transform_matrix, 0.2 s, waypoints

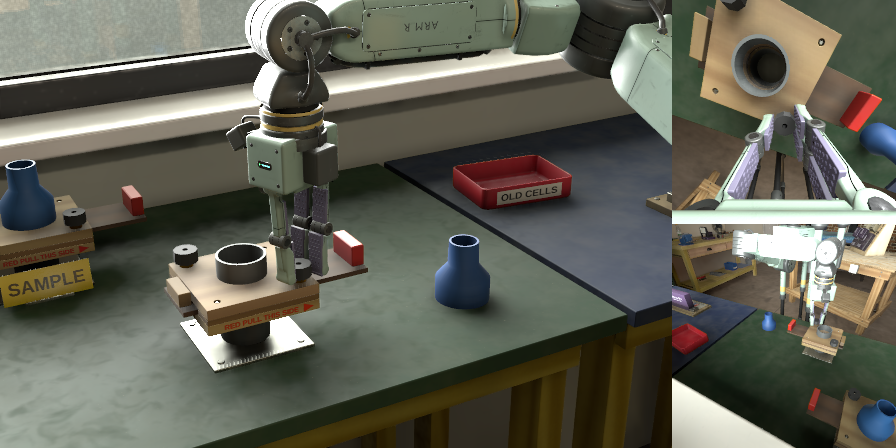R 466 454 104, 0 0 -100, 70 -71 0, 25. Camera -446 494 542, 91 -8 -40, -10 -100 -2
matrix: 0.710 0.704 0.002 0.466 0.704 -0.710 -0.001 0.454 0.001 0.002 -1.000 0.104; gripper: 0.025

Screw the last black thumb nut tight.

matrix: 0.955 0.297 -0.007 0.467 0.297 -0.955 -0.005 0.453 -0.008 0.003 -1.000 0.104; gripper: 0.016
